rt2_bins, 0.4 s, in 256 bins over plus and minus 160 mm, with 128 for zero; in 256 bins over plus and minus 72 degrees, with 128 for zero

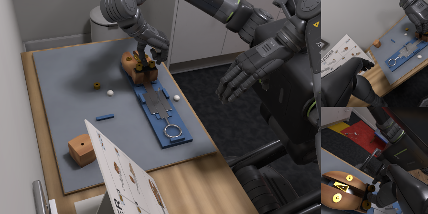R 440 -174 95, 0 1 -100, -100 0 0, 14, tips 15 27 124, 15 67 125, 7 44 74, -10 41 66, -21 39 60. L 310 106 210, 0 0 -100, -100 0 0, 96, tips 15 12 123, 21 -106 124, 4 -106 125, -13 -107 122, -28 -104 102. Camera 715 605 718, -27 -66 -70, -95 30 9

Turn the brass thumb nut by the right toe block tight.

0 128 128 128 128 128 129 218 128 128 128 128 128 128 128 128 128 128 128 128 128 128 128 128 128 128 128 128 128 0 128 128 128 128 128 128 128 128 128 128 128 128 128 128 128
